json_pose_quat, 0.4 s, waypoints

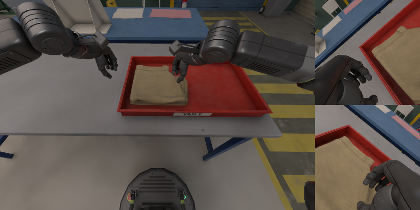R 526 -84 143, 1 15 -99, 98 20 4, 36, tips 15 22 124, 21 72 125, 4 74 125, -12 73 122, -28 74 109. L 517 184 172, 4 -7 -100, -98 17 -5, 32, tips 15 -25 124, 21 -71 125, 4 -73 125, -13 -73 122, -28 -75 109. Base. Head 0 46. Camera 148 0 463, 58 0 -82, 0 -100 0
{"right": {"position": [0.526, -0.084, 0.143], "rotation": [0.042, -0.628, -0.774, -0.063], "gripper": 0.036, "thumb": [0.015, 0.022, 0.124], "index": [0.021, 0.072, 0.125], "middle": [0.004, 0.074, 0.125], "ring": [-0.012, 0.073, 0.122], "little": [-0.028, 0.074, 0.109]}, "left": {"position": [0.517, 0.184, 0.172], "rotation": [0.009, 0.645, -0.763, 0.039], "gripper": 0.032, "thumb": [0.015, -0.025, 0.124], "index": [0.021, -0.071, 0.125], "middle": [0.004, -0.073, 0.125], "ring": [-0.013, -0.073, 0.122], "little": [-0.028, -0.075, 0.109]}, "base": [0.000, 0.000, 0.000], "head": [-0.001, 0.800]}

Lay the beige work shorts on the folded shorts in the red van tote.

{"right": {"position": [0.497, -0.094, 0.129], "rotation": [0.064, -0.653, -0.754, -0.027], "gripper": 0.026, "thumb": [0.015, 0.026, 0.124], "index": [0.021, 0.067, 0.125], "middle": [0.004, 0.069, 0.125], "ring": [-0.012, 0.067, 0.122], "little": [-0.028, 0.070, 0.109]}, "left": {"position": [0.499, 0.125, 0.135], "rotation": [0.055, 0.650, -0.758, 0.019], "gripper": 0.025, "thumb": [0.015, -0.027, 0.124], "index": [0.021, -0.067, 0.125], "middle": [0.004, -0.069, 0.124], "ring": [-0.013, -0.068, 0.122], "little": [-0.028, -0.070, 0.109]}}
